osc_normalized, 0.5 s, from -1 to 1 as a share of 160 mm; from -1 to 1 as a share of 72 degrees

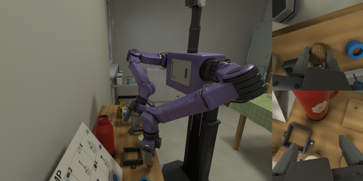R 490 88 144, 51 11 -85, 20 -98 0, 94. L 458 277 61, 0 -1 -100, 69 73 -1, 36. Base. Camera 694 763 564, -32 -90 -31, -94 34 -1

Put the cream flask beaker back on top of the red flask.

[-0.476, 0.055, -0.253, -0.011, 0.018, 0.148, -0.94, 0.352, -0.100, 0.573, 0.000, 0.000, 0.000, 0.42, 0.000, 0.000, 0.000]
